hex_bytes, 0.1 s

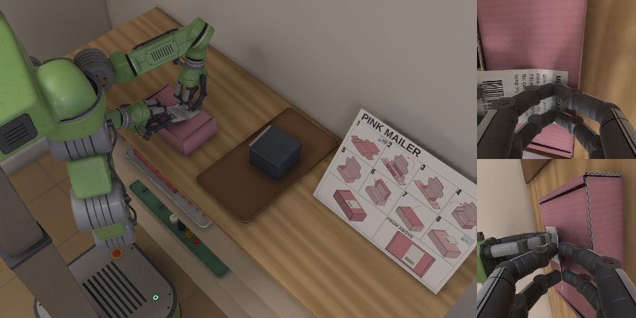R -223 1142 1033, 66 51 55, -45 86 -26, 0, tips 19 -4 147, 18 8 147, -18 13 146, -18 -1 145. L -158 1169 1100, -17 97 -17, 69 24 69, 0, tips 19 4 144, 18 -8 146, -18 -7 147, -18 5 145. Base. Camera 2110, 0 80 60, 100 0 0

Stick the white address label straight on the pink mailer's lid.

800800800800800800FFF8007E580780081C8078008138008007F28067FB802805800800800FFF8007ED7FC80081C7F48008237EE8007E27F1800800800
